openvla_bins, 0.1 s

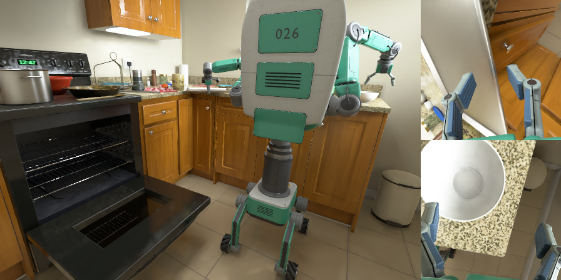R 1042 -342 1324, 15 80 58, 86 18 -48, 116. L -16 -418 1783, 2 54 84, 3 84 -54, 46. Base. Camera 1105, 2 -95 -32

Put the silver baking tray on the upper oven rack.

128 128 128 128 128 128 255 128 129 128 141 126 130 102 128 128 128
